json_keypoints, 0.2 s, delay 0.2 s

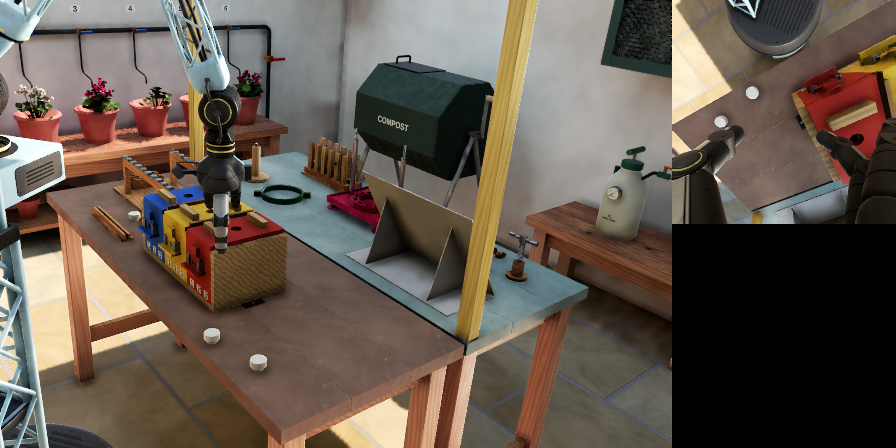R 267 -434 229, 1 0 -100, 93 38 1, 98, tips 0 -67 176, 30 124 158, 0 55 178, -30 124 157. Base. Camera -967 -969 832, 90 20 -40, 25 -97 7
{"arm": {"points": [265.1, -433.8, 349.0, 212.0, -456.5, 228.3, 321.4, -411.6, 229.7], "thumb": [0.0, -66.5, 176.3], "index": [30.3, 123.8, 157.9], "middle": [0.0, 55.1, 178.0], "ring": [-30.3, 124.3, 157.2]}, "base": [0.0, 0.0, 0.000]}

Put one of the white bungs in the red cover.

{"arm": {"points": [193.8, -448.4, 336.1, 167.4, -481.3, 215.5, 222.9, -412.9, 216.9], "thumb": [0.0, -52.9, 176.3], "index": [30.3, 125.2, 157.2], "middle": [0.0, 36.5, 178.0], "ring": [-30.3, 123.6, 157.3]}}
